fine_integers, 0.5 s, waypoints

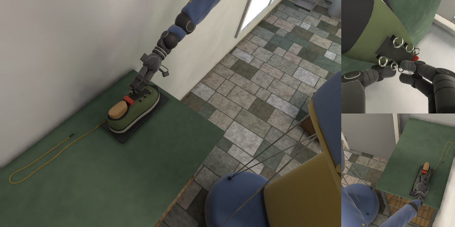R 726 -323 109, 53 75 -41, -27 60 75, 7, tips 0 -16 158, 15 14 160, -15 13 160. Base. Camera 585 218 792, -2 -54 -84, -100 -4 5
72564,-32338,10861,70,22143,11745,691,0,-1559,15842,1517,1417,15978,-1517,1346,16023,0,0,0

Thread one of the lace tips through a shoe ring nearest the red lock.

72590,-32272,11267,-164,22834,11479,683,0,-1538,15837,1517,1389,15981,-1517,1341,16009,-1,-2,-3
